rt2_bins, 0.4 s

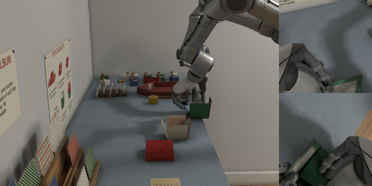R 521 -44 49, -1 71 -71, 1 -71 -71, 23, tips 16 32 134, 25 72 136, 7 70 135, -11 70 131. L 586 -19 71, -19 -43 -88, -98 -2 22, 0, tips 17 -41 135, 25 -56 135, 7 -57 136, -11 -55 132. Base. Camera 745 1726 591, 2 -97 -26, -100 -1 -3

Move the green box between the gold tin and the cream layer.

0 128 114 149 128 128 128 204 128 128 128 128 125 127 128 128 128 128 128 128 129 130 128 128 131 128 255 129 121 125 127 133 126 128 131 126 128 129 128 128 128 128
